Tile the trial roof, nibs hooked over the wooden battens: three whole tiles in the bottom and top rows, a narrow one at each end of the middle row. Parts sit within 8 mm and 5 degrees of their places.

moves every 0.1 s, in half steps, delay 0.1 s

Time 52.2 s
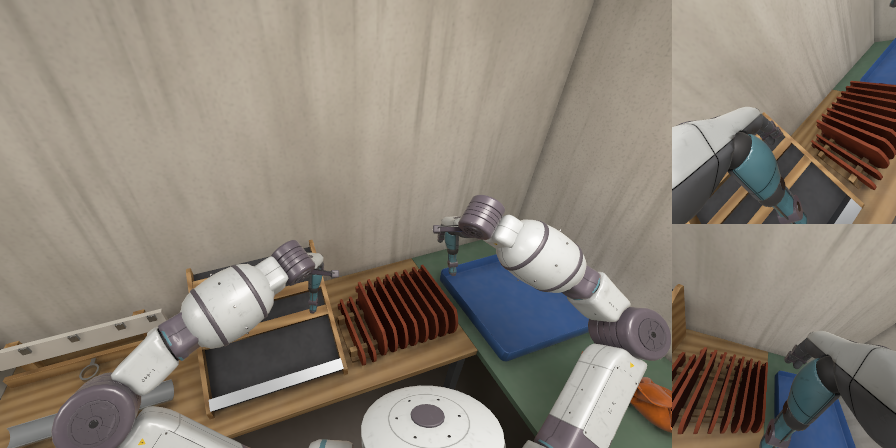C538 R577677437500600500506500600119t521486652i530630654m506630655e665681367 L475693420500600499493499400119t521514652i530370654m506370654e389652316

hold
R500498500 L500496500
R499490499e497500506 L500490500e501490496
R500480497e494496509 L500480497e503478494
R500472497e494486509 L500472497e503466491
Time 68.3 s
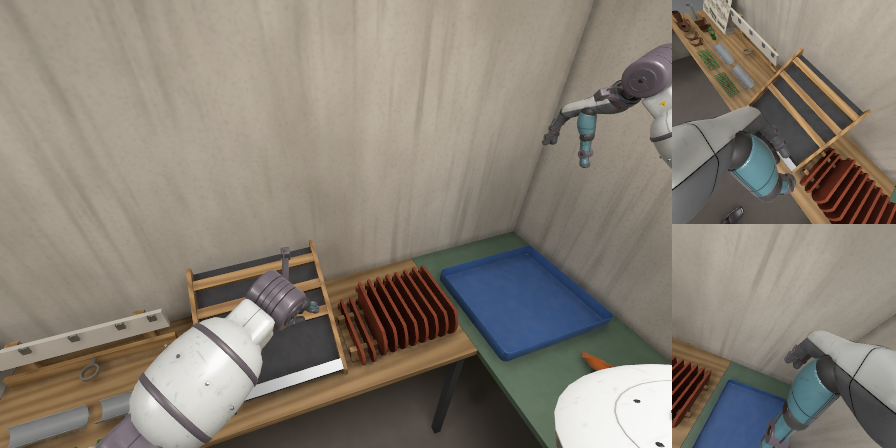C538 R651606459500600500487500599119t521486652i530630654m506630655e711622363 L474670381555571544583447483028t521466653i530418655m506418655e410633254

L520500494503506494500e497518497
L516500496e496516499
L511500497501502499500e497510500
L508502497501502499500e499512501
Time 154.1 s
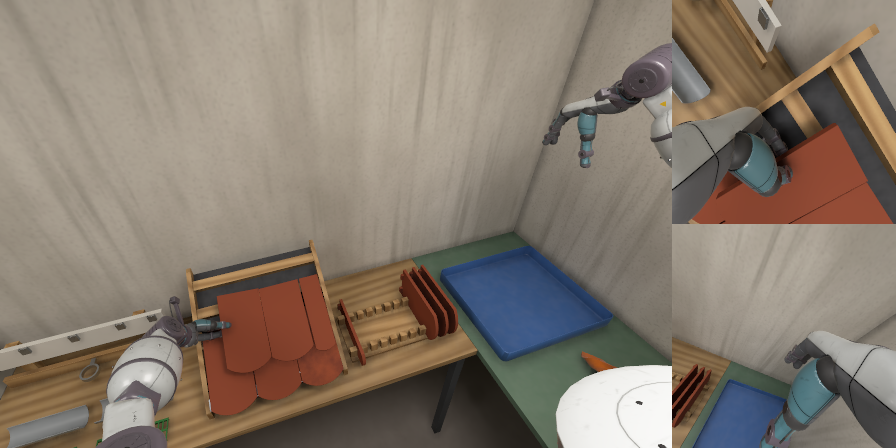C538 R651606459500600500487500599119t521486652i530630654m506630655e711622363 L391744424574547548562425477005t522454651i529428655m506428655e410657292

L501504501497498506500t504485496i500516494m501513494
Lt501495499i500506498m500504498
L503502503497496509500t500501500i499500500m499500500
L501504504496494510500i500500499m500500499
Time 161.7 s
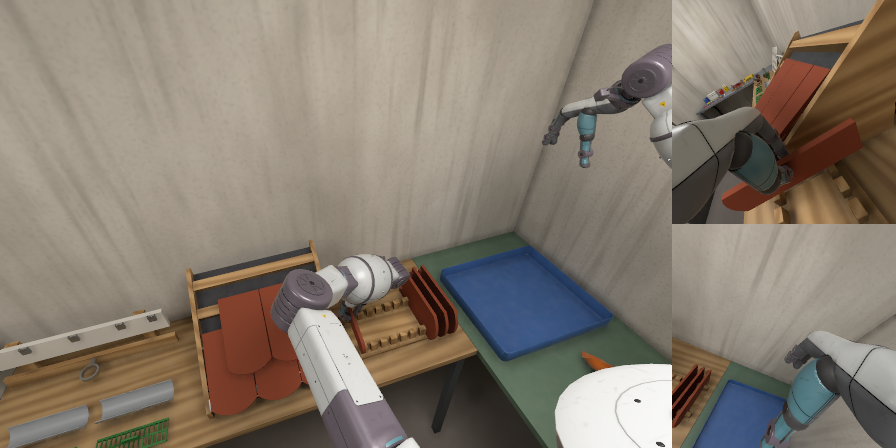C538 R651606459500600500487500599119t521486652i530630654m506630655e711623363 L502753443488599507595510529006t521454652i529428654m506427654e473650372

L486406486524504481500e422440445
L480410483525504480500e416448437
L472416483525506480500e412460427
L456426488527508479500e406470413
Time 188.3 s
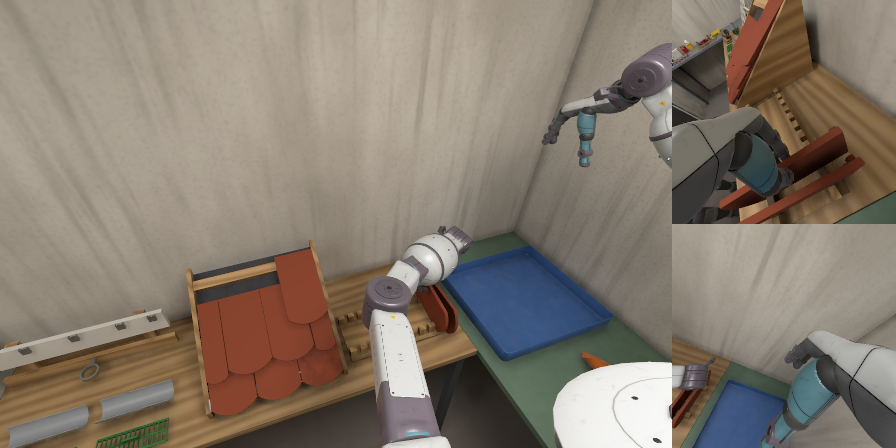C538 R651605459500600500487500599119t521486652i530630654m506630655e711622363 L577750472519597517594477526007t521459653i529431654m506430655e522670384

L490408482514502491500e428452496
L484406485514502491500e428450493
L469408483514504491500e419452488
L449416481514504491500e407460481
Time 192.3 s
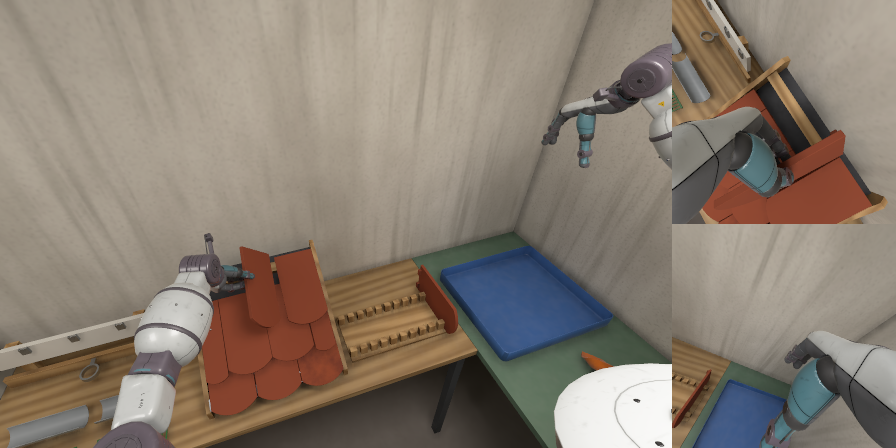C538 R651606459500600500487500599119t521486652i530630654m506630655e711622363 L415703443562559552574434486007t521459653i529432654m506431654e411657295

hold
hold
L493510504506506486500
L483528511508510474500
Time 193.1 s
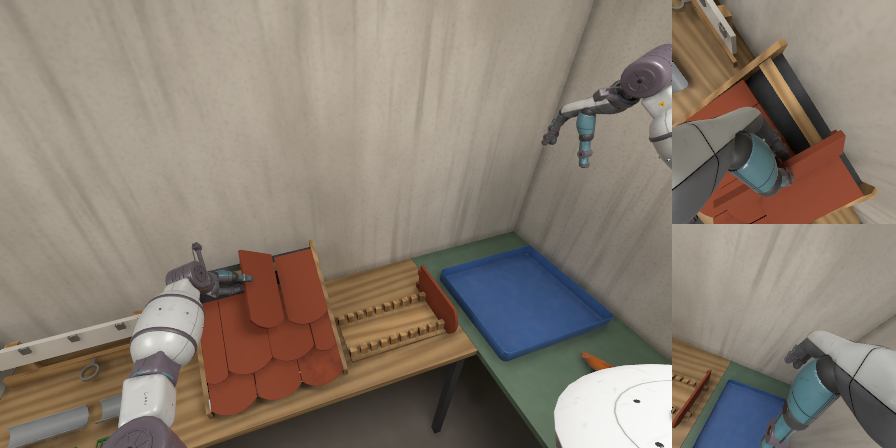C538 R651606459500600500487500599119t521486652i530630654m506630655e711622363 L411710446576543548559423477007t521459653i529432654m506431654e413662299

L489526511
L496520510
L496516507500496503500
L490518504497494509500
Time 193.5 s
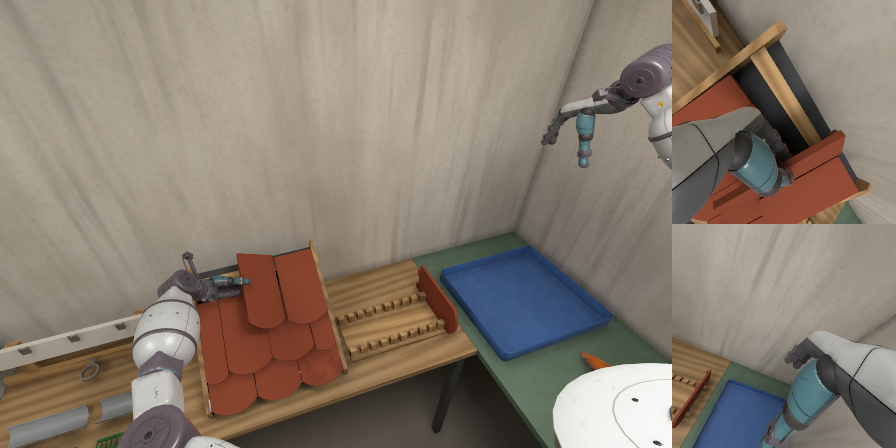C538 R651606459500600500487500599119t521486652i530630654m506630655e711622363 L409716449583533546549418470007t521459653i529432654m506431654e415668306

L483522506496494510500
L480530509497496509500e506498517
L483536511497496509500e506500517
L489534509497496509500
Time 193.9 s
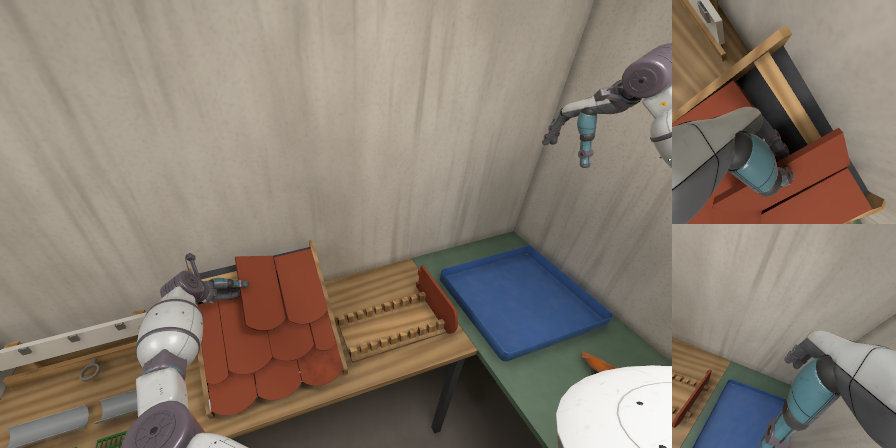C538 R651606459500600500487500599119t521486652i530630654m506630655e711622363 L405722450579539547555421474006t521457652i529431655m506430654e416668308

L494526506496494510500t504476492m501513494
L499516501497494511500
Lt504479493i500523490m501515492
hold
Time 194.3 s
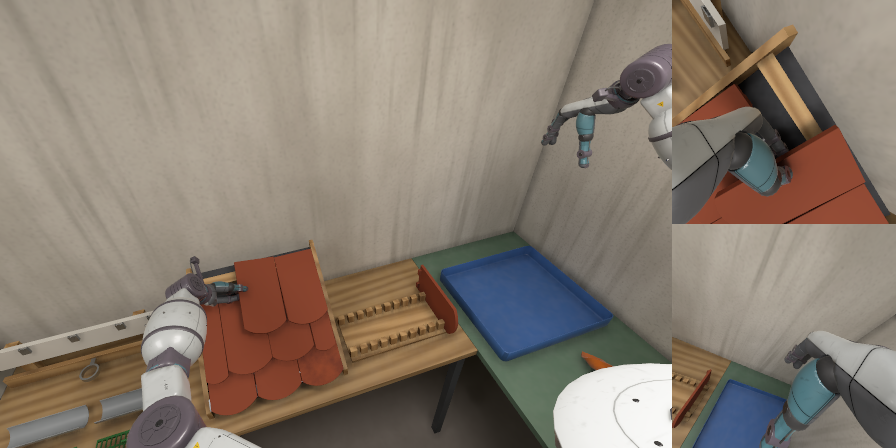C538 R651606459500600500487500599119t521486652i530630654m506630655e711622363 L403728451575545548561424477005t521454652i529428656m506428656e417668310

hold
hold
L500504503497498506500t502484495i497518493m500512494
L500506500497496509500t501495498i498506498m500504498
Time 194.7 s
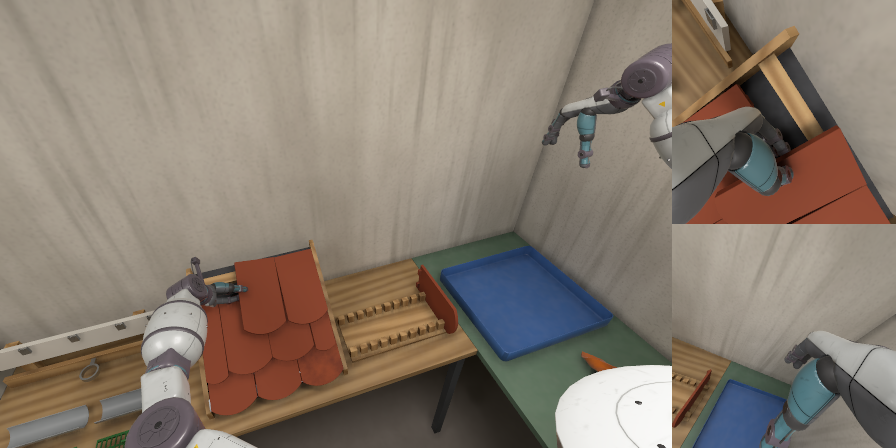C538 R651606459500600500487500599119t521486652i530630654m506630655e711623363 L403729451574546549561424477006t522455652i533429656m506428656e417668309

L501506501497496509500t500501500i499500500m501500500
L500506503497494509500i500499500m501499500
L500496514496492513500t501500500
L500488525496492516500t501500500i501500500m500498500
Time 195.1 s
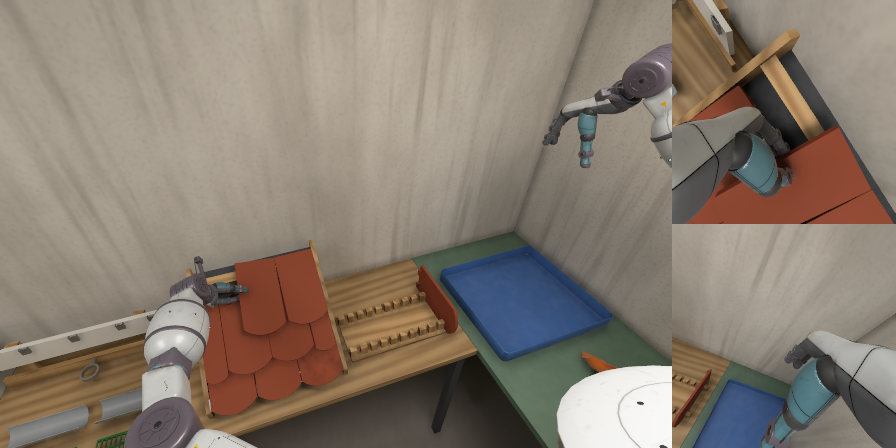C538 R652606458500600500487500599119t521486652i530630654m506630655e711622363 L403730451571550550566427480009t522457652i533427656m506428656e416667309

L499478541496492516500t501502500i501498499m500496499
L498474548496494513500t501507500i500492499m500490499
L500482540499496510500t500512501i498487499m500488499
L504500521499498507500t499510501i498491498m500490498
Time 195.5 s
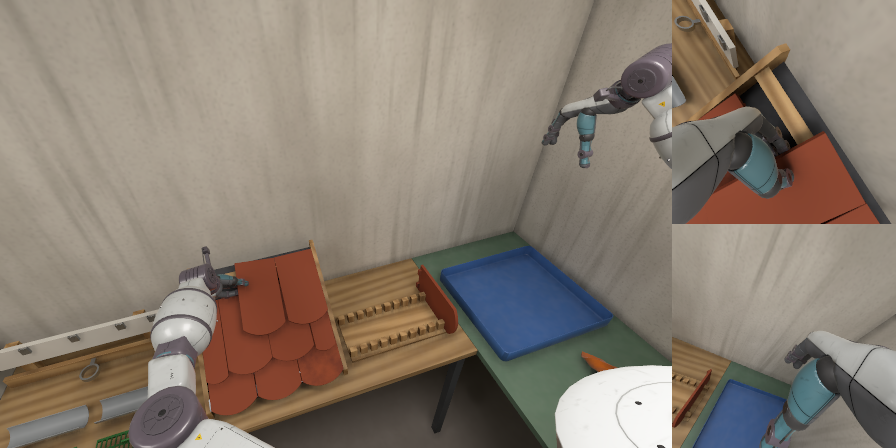C538 R651606459500600500487500599119t521486652i530630654m506630655e711622363 L402726458562559552574434487017t522460652i534422656m506422656e418664314

L504514504500498506500t499504500i497497497m500496497
L501520496499498504500t500499501i497501498
L500516494i497503499m500502499
L499506496t500498500i497505499m500503499
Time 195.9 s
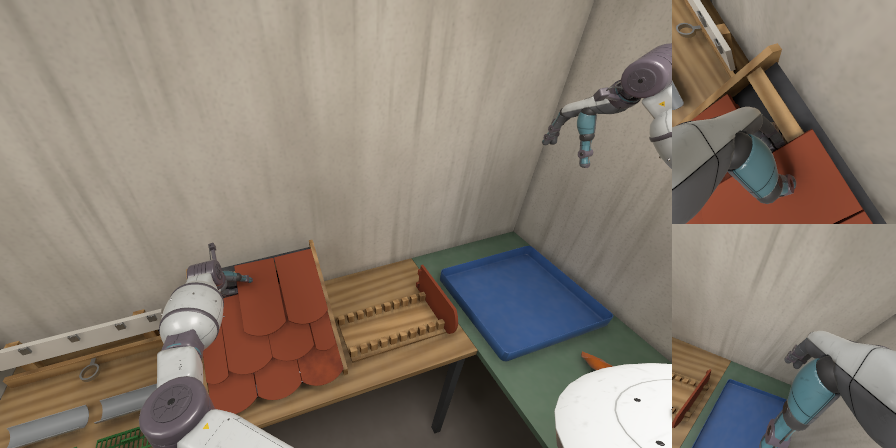C538 R651606459500600500487500599119t521486652i530630654m506630655e711622363 L403729461559562552576436488036t522468653i530411654m506412653e420665317

Li499506500m500504500
Li499506500m500504500
Li500506500
Li500506500m500503500
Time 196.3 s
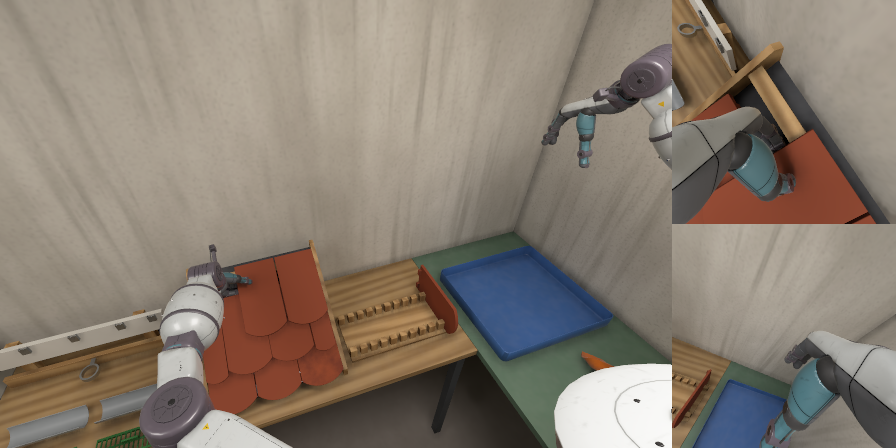C538 R651606459500600500487500599119t521486652i530630654m506630655e711622363 L402730460559562552577437489031t522466653i528414654m506415654e420665317

L489496494500498503500m500503500
L465494493500496506500i500507499m500503500
L455484486497494511500i501506499m500503500e496484496
L466468478496490516500e489470480
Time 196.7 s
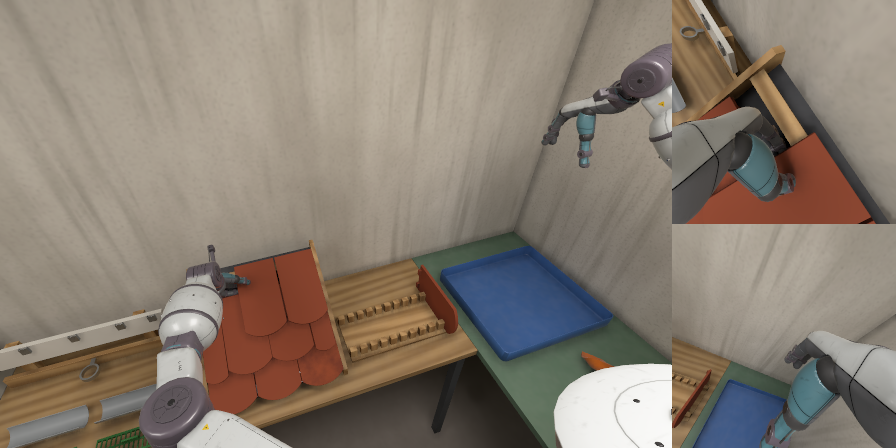C538 R651606459500600500487500599119t521486652i530630654m506630655e711622363 L399730460557563552578438489028t522466653i528418654m506417654e420665317

L488454472493488518500i501501500m500500501
L508448472493488521500i501497501
L535448479494492517500i501496501m500498500
L565452488494496509500
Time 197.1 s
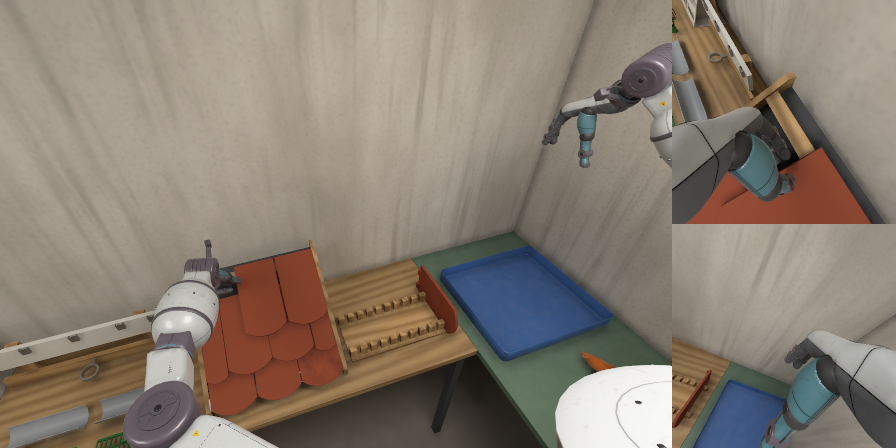C538 R651605459500600500487500599119t521486652i530630654m506630655e711622363 L395722455545571554585448498026t522466653i529421654m506419655e417659312

L591464499492498503500
L609480506486500503500e510480524
L617498509480500506500e519480547
L622506510476498507500e527482561
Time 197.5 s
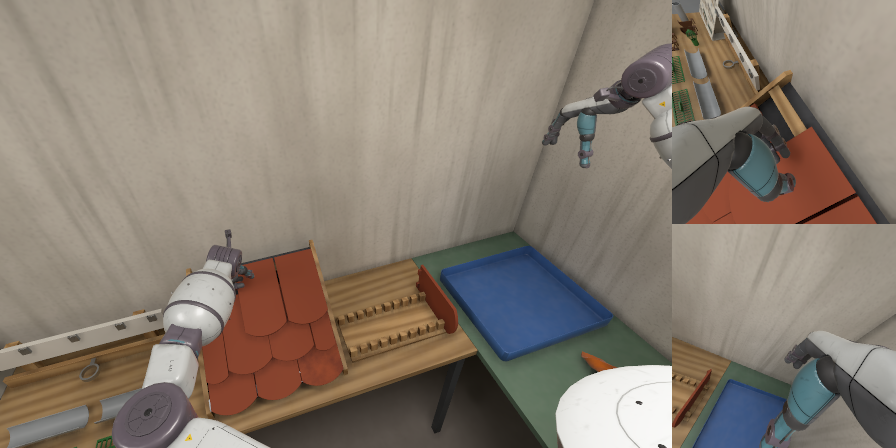C538 R651606459500600500487500599119t521486652i530630654m506630655e711622363 L411715453540577551588453503028t522466653i530418655m506417654e417655311

L622516510473496507500e534488570
L622514513473498507500e543486579
L622516510472498509500e549488585
L622514510472498509500e556490586
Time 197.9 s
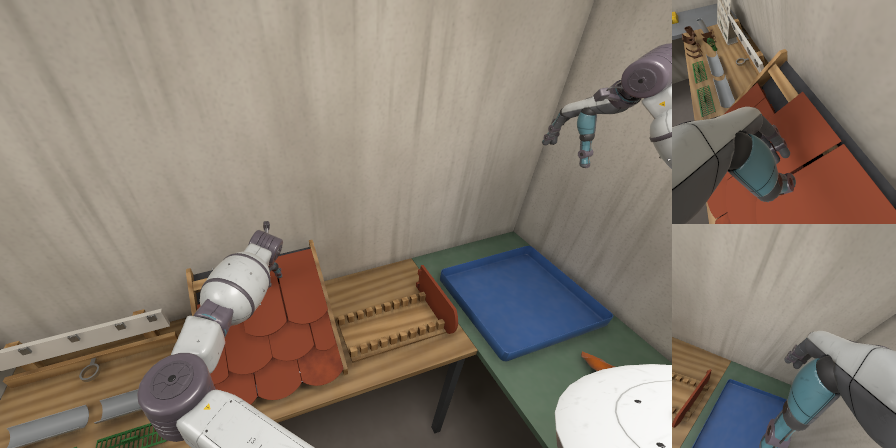C538 R651606459500600500487500599119t521486652i530630654m506630655e711622363 L436717455534586538590459513028t522466653i530418655m506417654e423652324

L622516510472496509500e563492587
L622514513473496507500e570492589
L622516510475498506500e574496587
L622520510477498506500e577500581
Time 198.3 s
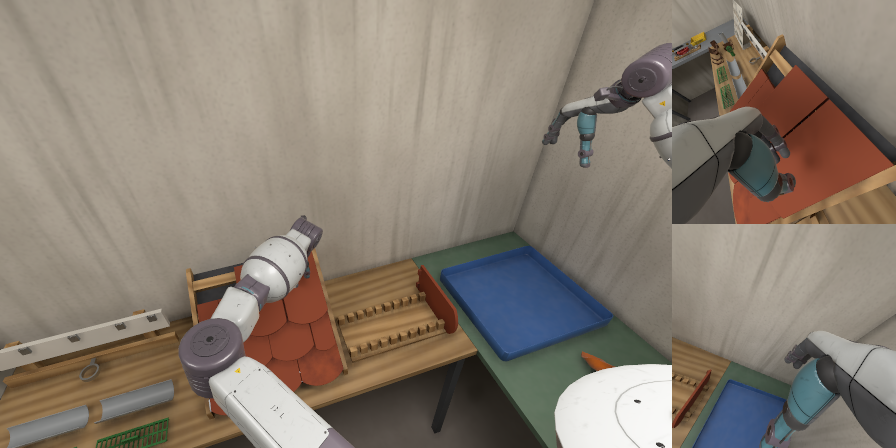C538 R651605459500600500487500599119t521486652i530630654m506630655e711622363 L460720456527594522592468522028t522466653i530418655m506417654e435649342

L619514513480498506500e578500577
L617514515484498504500e578504572
L616514516489500503500e575508563
L616510519494500503500e575506555
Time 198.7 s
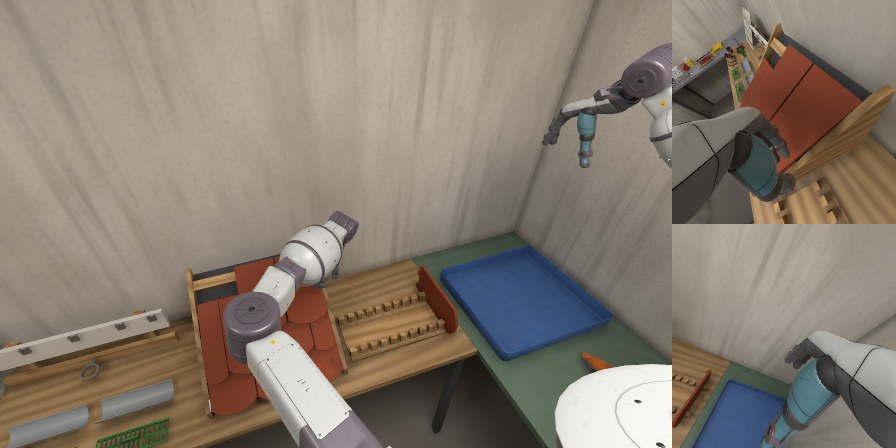C538 R651606459500600500487500599119t521486652i530630654m506630655e711623363 L485724458523597509593475528028t522466653i530418655m506417654e451650358

L615510520e577506550
L615514520e577510548
L615512520e577512545
L615512520e579512542
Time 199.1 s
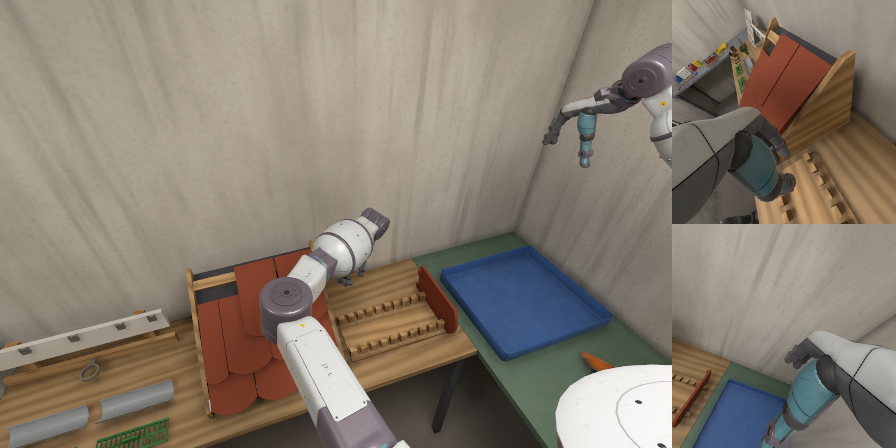C538 R651605459500600500487500599119t521486652i530630654m506630655e711622363 L509726462522597507593477529028t522466653i530418655m506417654e467651369

L615510520e584510540
L613512522e588512536
L613512519e592514535
L613510519e596512530
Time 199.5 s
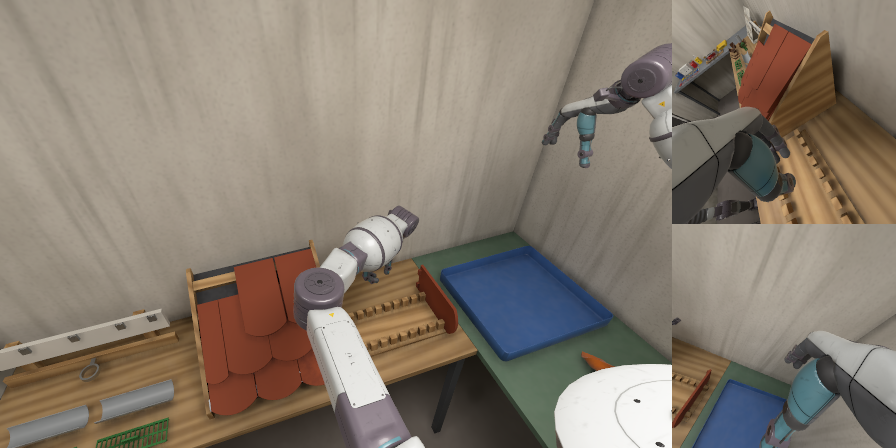C538 R651606459500600500487500599119t521486652i530630654m506630655e711623363 L533729467522597507593477529028t522466653i530418655m506417654e485654378

L615510520e602512528
L613512522e609514523
L613514522e615516518
L612514520e620514512
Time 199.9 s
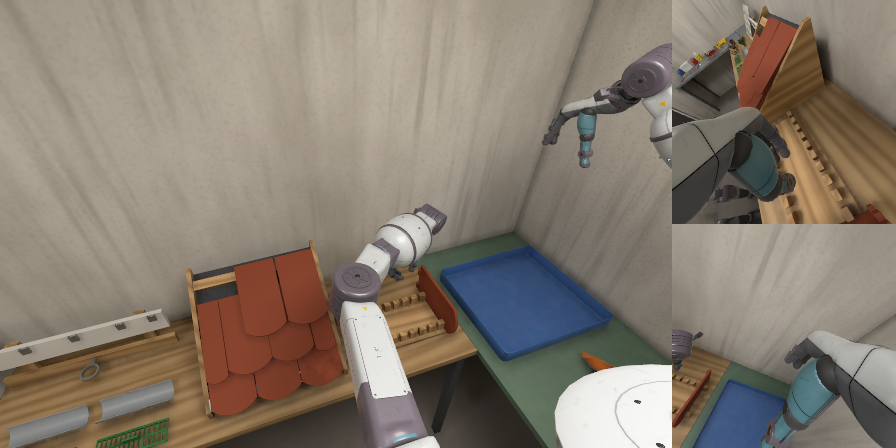C538 R651606459500600500487500599119t521486652i530630654m506630655e711623363 L557731471522597506593477529028t522466653i530418655m506417654e507657384

L606526518500500500500e620522506
L593544516e619532499
L572564515e606544492
L548580514e588550485
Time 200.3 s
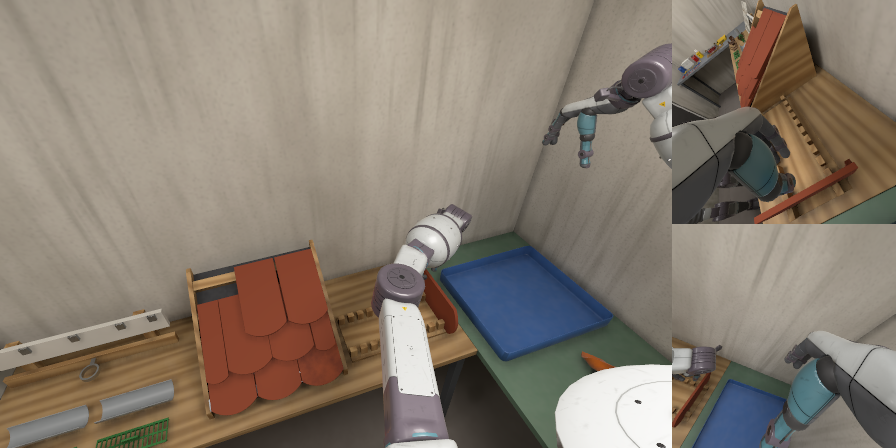C538 R651606459500600500487500599119t521486652i530630654m506630655e711623363 L579737475522597505593477529028t522466653i530418655m506417654e533662385

L526584508e565550485
L510576504e544544487
L500556503e527532490
L497544500e518526490
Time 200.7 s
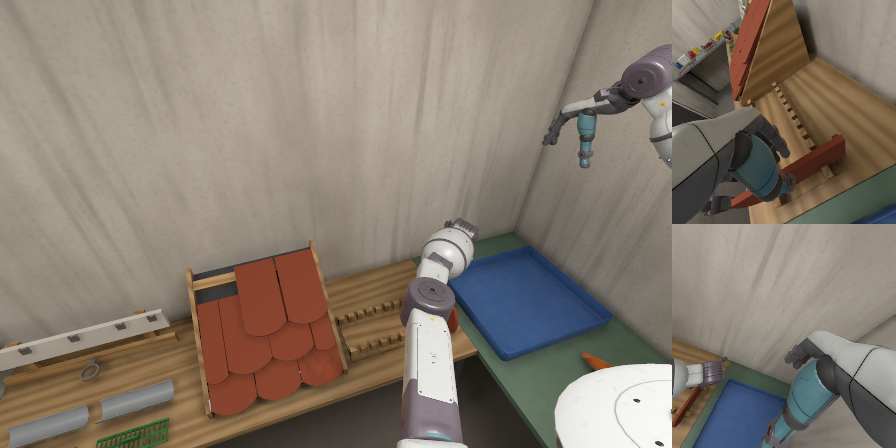C538 R651606459500600500487500599119t521486652i530630654m506630655e711623363 L587753477522597506593477529028t522466653i530418655m506417654e549672382

L499534499e514520491
hold
hold
hold
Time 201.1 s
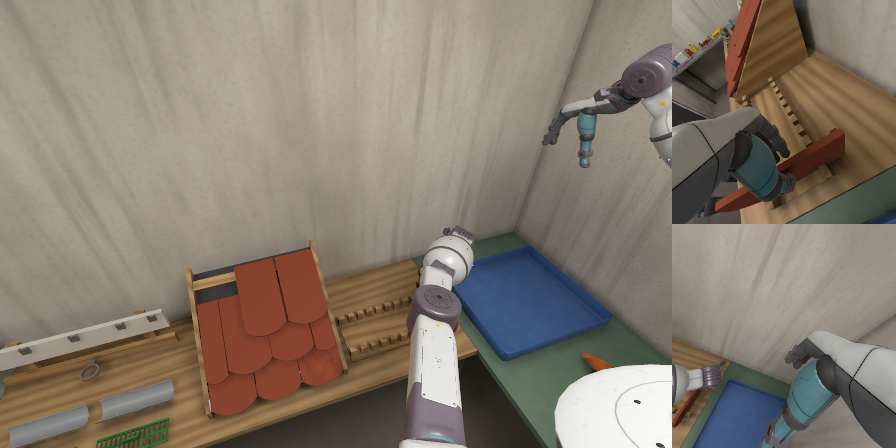C538 R651606459500600500487500599119t521486652i530630654m506630655e711623363 L587760477522597506593477528028t522466653i530418655m506417654e553676381

hold
hold
hold
L500502503
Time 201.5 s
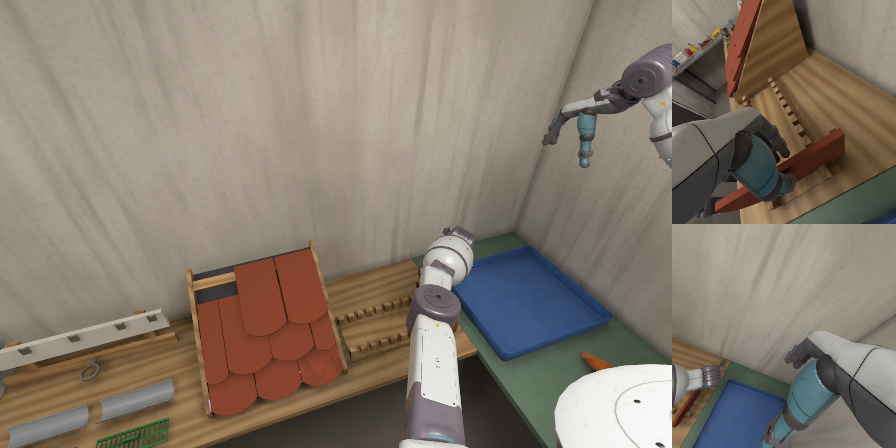C538 R651606459500600500487500599119t521486652i530630654m506630655e711623363 L586760477522597507593477528028t522466653i530418655m506417654e553676381

hold
hold
hold
hold
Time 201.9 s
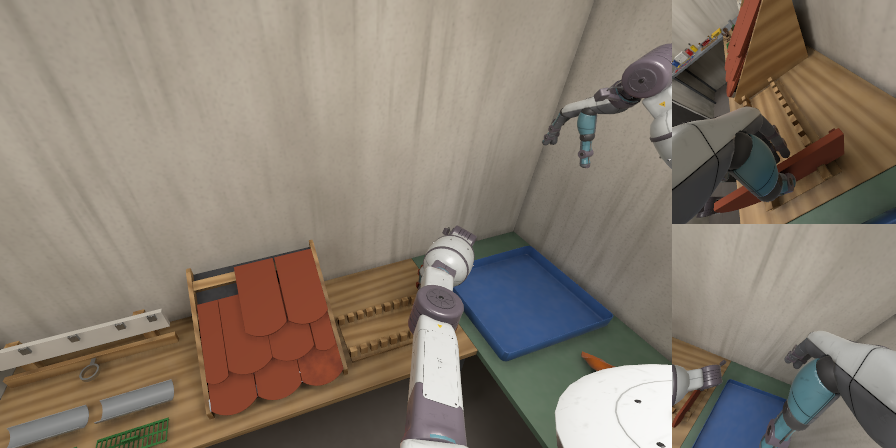C538 R651606459500600500487500599119t521486652i530630654m506630655e711623363 L586760477522597506593477529028t522466653i530418655m506417654e554676380

Lt500499500i500502500m500501500
Lt500496500i500505500m500504500
hold
Lt500496500i500505500m500505500
Lt500497500i500505500m500505500
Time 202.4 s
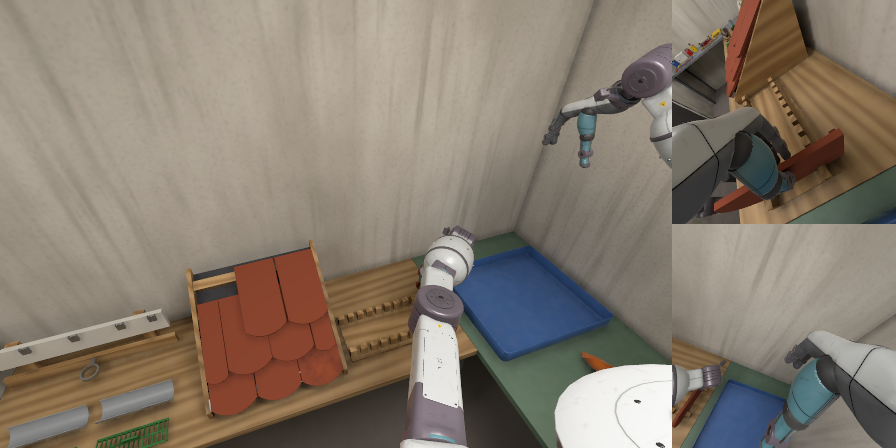C538 R651606459500600500487500599119t521486652i530630654m506630655e711623363 L586760477522597506593477529020t522463653i530422655m506421654e554676380

Lt499497500i500505500m500505500
Lt499502500i500505500m500505500
Li500505500m500505500
Li500506500m500505500
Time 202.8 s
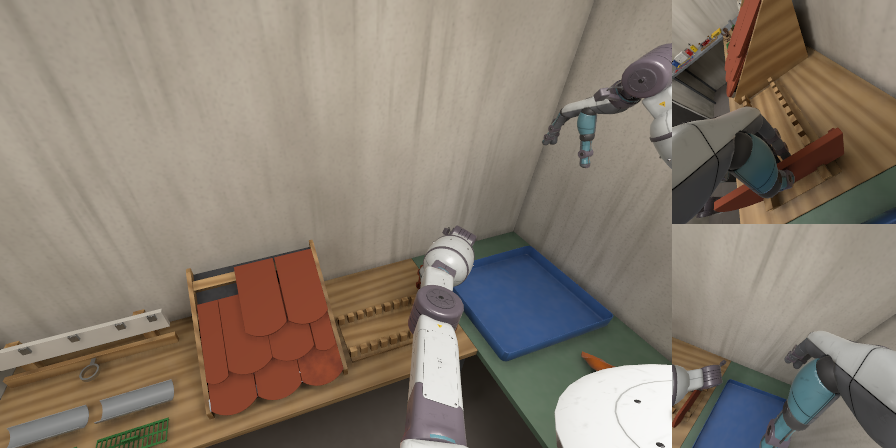C538 R651606459500600500487500599119t521486652i530630654m506630655e711623363 L586760477522597506593477529014t521462653i530428655m506427654e554676380

Lt500501500i500506500m500505500
Li500501499m500505500
Lm500505500
Lt501488497i500508497m500502498
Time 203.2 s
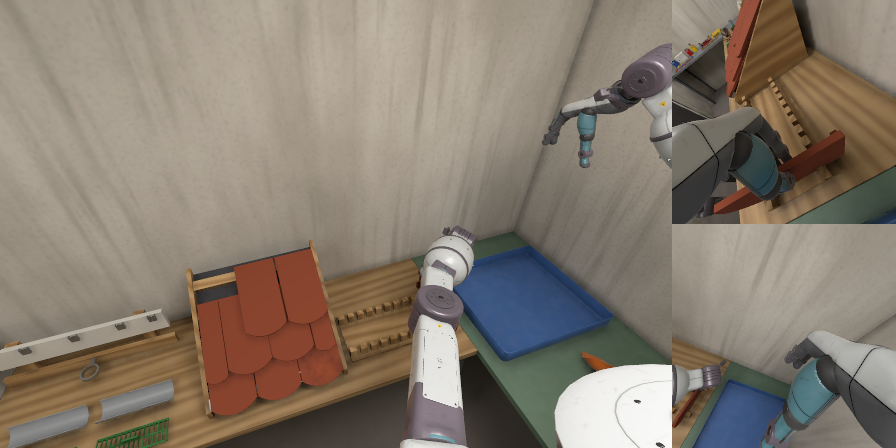C538 R651606459500600500487500599119t521486652i530630654m506630655e711623363 L586760477522597506593477529012t521465653i530432655m506433655e554676380

Lt502477494i499515495m500504497
L500498500t503469489i499520492m500507495
L501482496506500500500t503471490
L503464491511500503500t503471490i499521492m501509496e420482519
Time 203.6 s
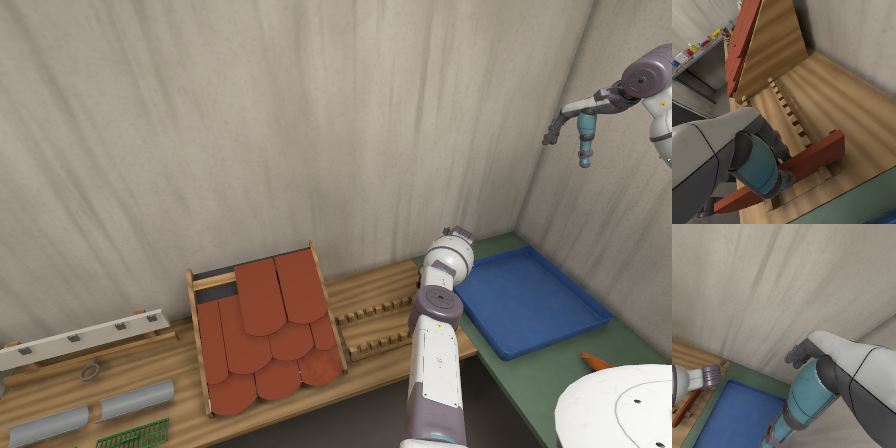C538 R651606459500600500487500599119t521486652i530630654m506630655e711623363 L586760477522597507593477529007t521461653i531434655m505433654e554676380

L503438489516500504500i497521491
L503420486518502501500
L498408484520502497500
L496406482517504494500
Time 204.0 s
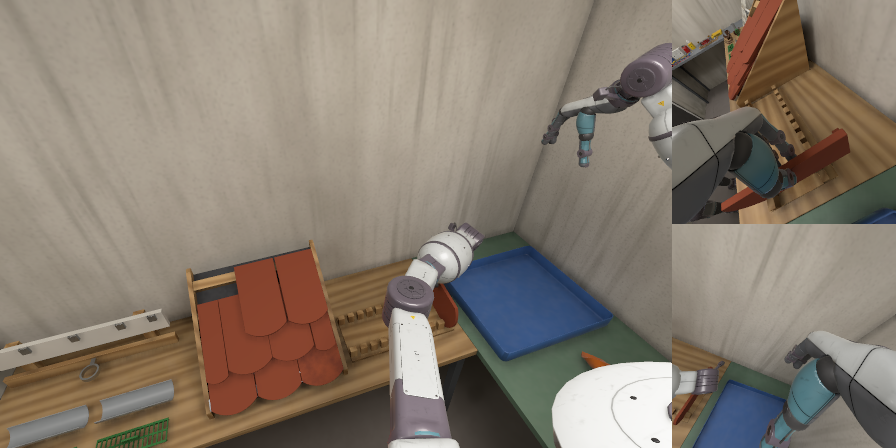C538 R651605459500600500487500599119t521486652i530630654m506630655e711622363 L587749475519597518594477526007t523463654i539437654m506434654e537671384

L489396483516504493500t503469488e414444505
L480390486515504490500t504469489i490515493e414440502
L466398483515504490500e407446495
L448416479515504490500t507472490m500513493e398460492
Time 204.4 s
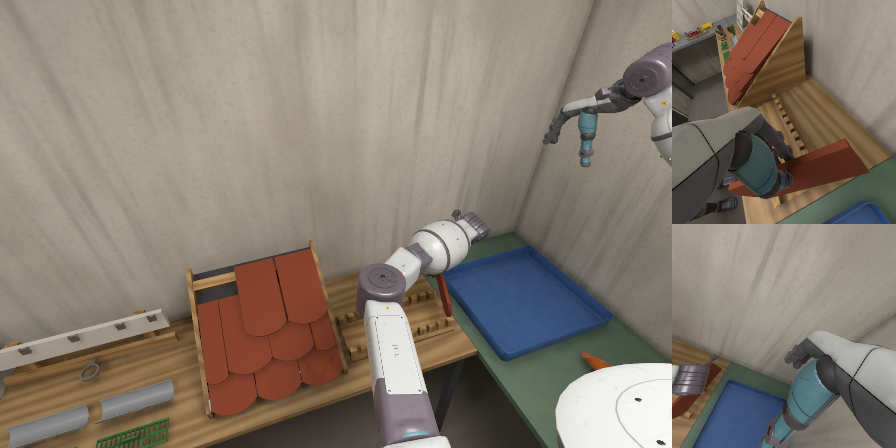C538 R652605459500600500487499599119t521486652i530630654m506630655e711622363 L585729473523593529593470521006t518461653i532437654m506431655e519660385

L425428482513504490500i499518492e385466482
L404440484510502490500i501520490m501510495e378472473
L391454485508502491500i502521490m501508496e377480465
L387462484510504493500e378486458
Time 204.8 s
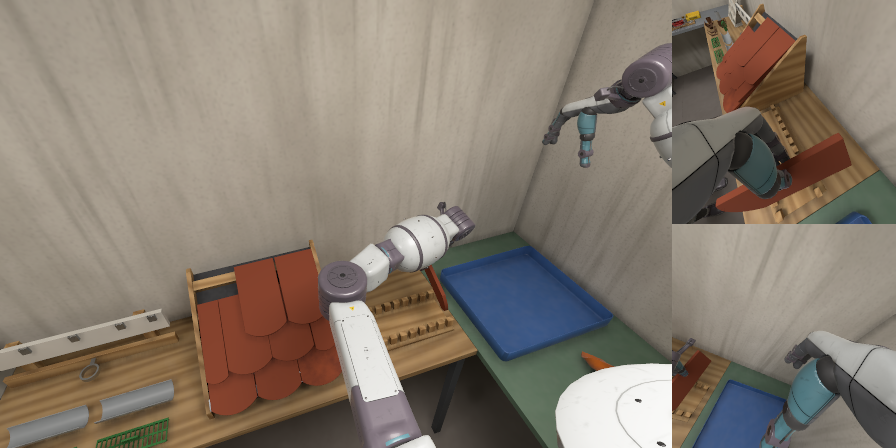C538 R651606459500600500487500599119t521486652i530630654m506630655e711622363 L569716469529588537592463516006t517461653i530436654m506433653e497653381

L387464484510504493500i498517492m501509496e382488454
L390460484508504491500e388486448
L390464484508504491500e395490444
L390464484510502493500e398492438
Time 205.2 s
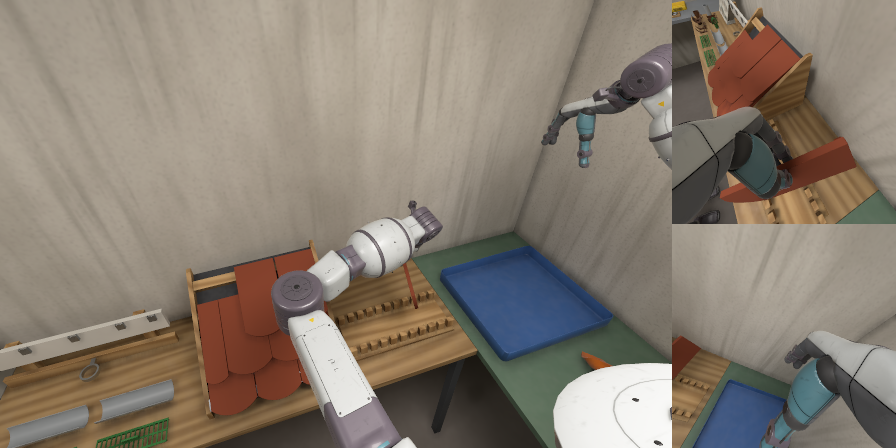C538 R651606459500600500487500599119t521486652i530630654m506630655e711623363 L545710466534584542590458511006t518461653i531437654m506432654e472651372

L388464482510502493500e403494436
L390468481508504491500e408496431
L390466484508504491500e413496428
L390462484510504493500e419496426
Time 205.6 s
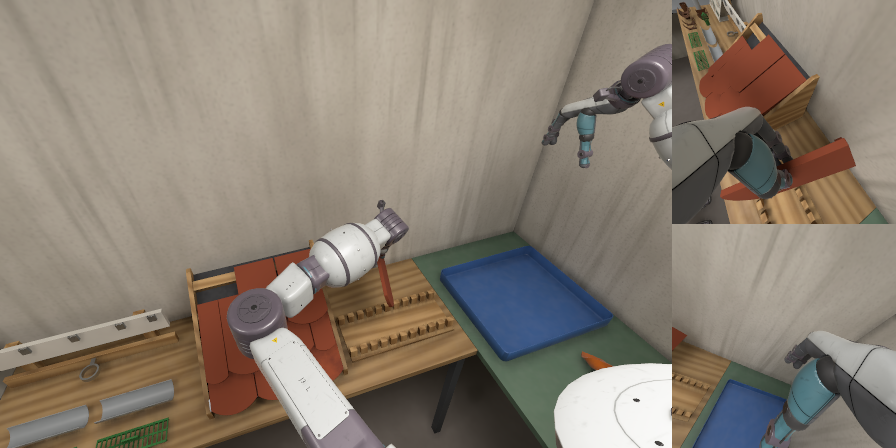C538 R651606459500600500487500599119t521486652i530630654m506630655e711623363 L522703463539580546589454506006t518461653i531437654m506432654e452650358

L390466481510502493500e423500424
L390466481510502493500e429500421
L390470481510504493500e434502421
L388472480508504491500e439504420
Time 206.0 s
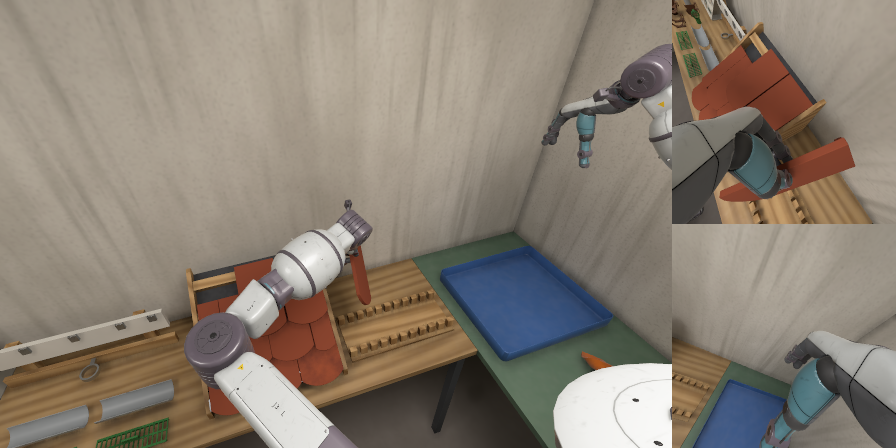C538 R651606459500600500487500599119t521486652i530630654m506630655e711623363 L499697460543575550587450501006t518461653i531436654m506432654e436649343

L388484477507502493500e444508420
L387488475507502493500e449508421
L388494474506502491500e454508421
L388502471504502493500e460512427
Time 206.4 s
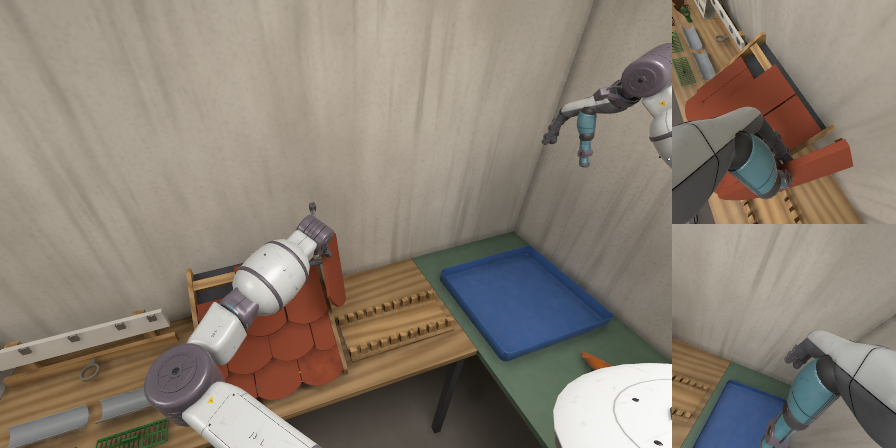C538 R651606459500600500487500599119t521486652i530630654m506630655e711622363 L476694456547571553584446496006t518461653i531437654m506432654e424650326

L388502471504504493500e464510428
L389504470504504493500e468510430
L389506470504502493500e473510434
L389504470503502494500e477506441
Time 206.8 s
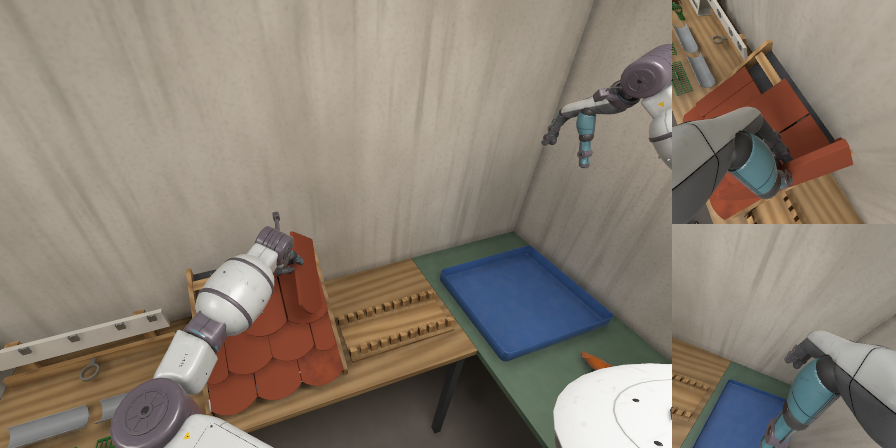C538 R651606459500600500487500599119t521486652i530630654m506630655e711623363 L453696451552568553582443493006t518461653i531437654m506432654e417653311

L389508470501502493500e481508445
L389508470503502491500e484508451
L391502471504502493500e486504452
L389506470503502494500e488504460
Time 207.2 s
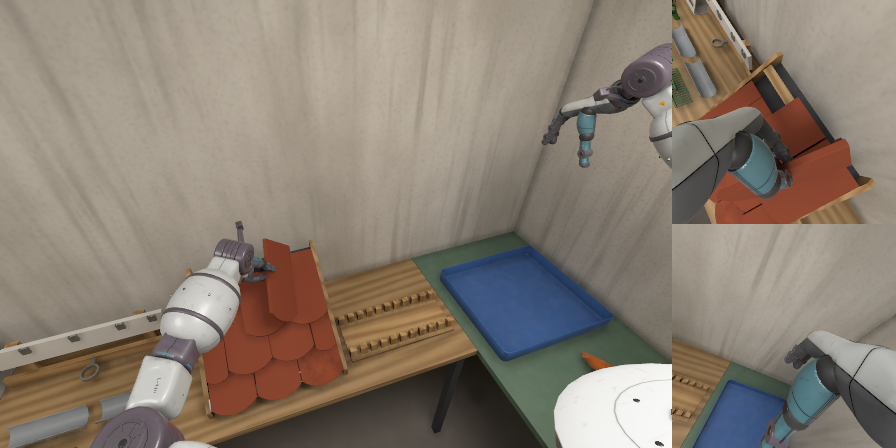C538 R651605459500600500487500599119t521486652i530630654m506630655e711622363 L429698445555565552579440491006t518461653i531436654m506433654e413654300

L389508470503502494500e490506468
L391502471504502493500e493504470
L389504470504502493500
L389504470504502493500
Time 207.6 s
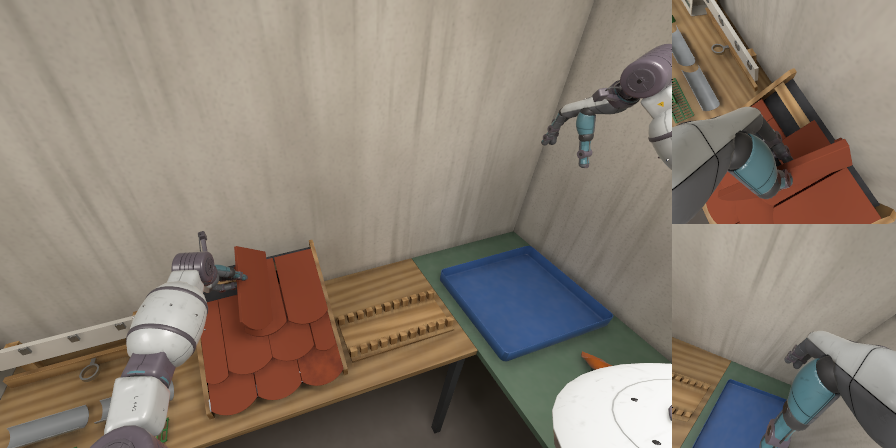C538 R651606459500600500487500599119t521486652i530630654m506630655e711623363 L406701439559562552577437489006t518461653i531437654m506432654e411655293

L392508470501502493500
L398508472503502494500t506472490i498516493m500509496
L419502479
L445500485501500496500
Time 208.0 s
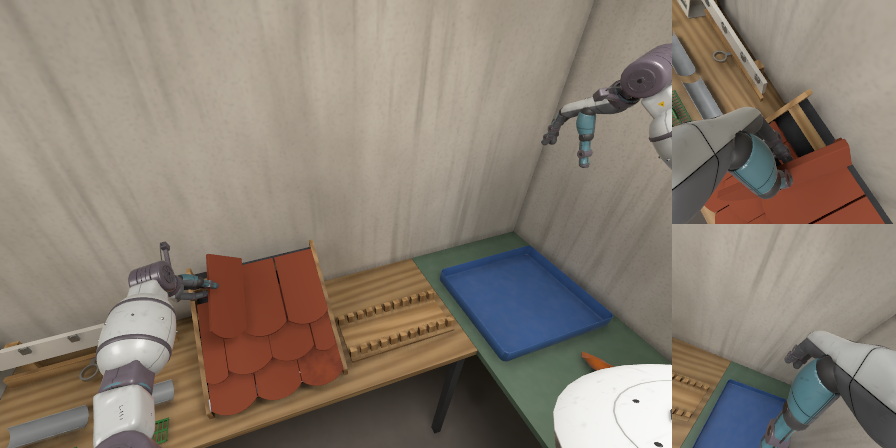C538 R651606459500600500487500599119t521486652i530630654m506630655e711623363 L384703433562559551574434486007t518461653i531436654m506432654e410657292

L474496492
hold
L503492497
hold
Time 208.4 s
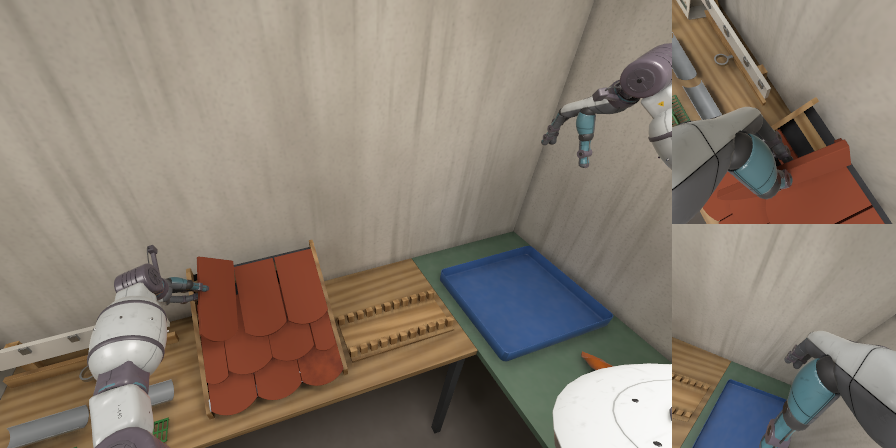C538 R651606459500600500487500599119t521486652i530630654m506630655e711622363 L379704432563559551574434486007t517461653i531436654m506432654e411658293

hold
hold
hold
L503492497
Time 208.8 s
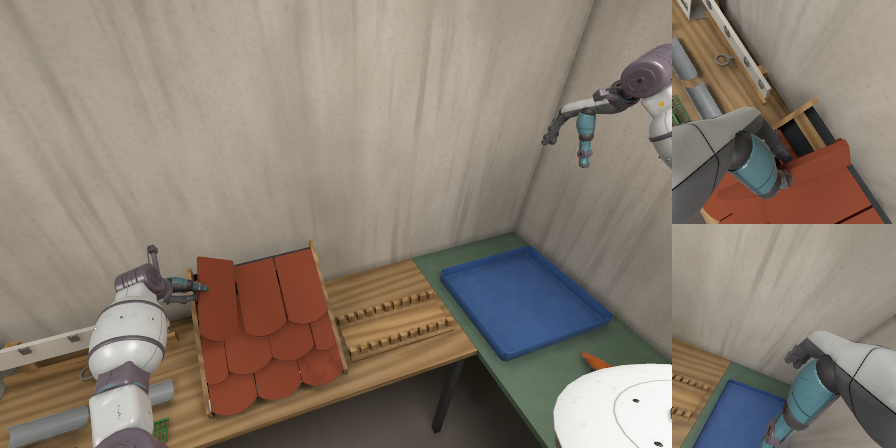C538 R651606459500600500487500599119t521486652i530630654m506630655e711623363 L378703432562559551574434486007t517461653i531436654m506432654e411658293

L503492497
hold
hold
hold
